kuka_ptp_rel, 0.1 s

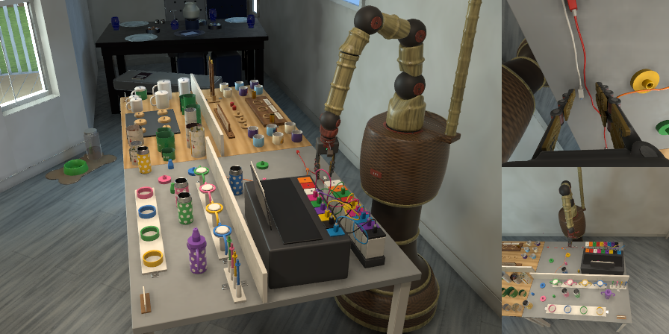R joints 16 7 54 104 -30 20 138, 378 -150 48, -10 -15 -98, 81 -58 1, 44. Torso joints 287. Base. Camera 1840 1162 1102, -55 -69 -47, -78 63 -1

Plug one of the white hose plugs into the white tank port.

PTP_REL {A1 0.24, A2 0.64, A3 -0.35, A4 0.02, A5 0.73, A6 -0.46, A7 -1.42}
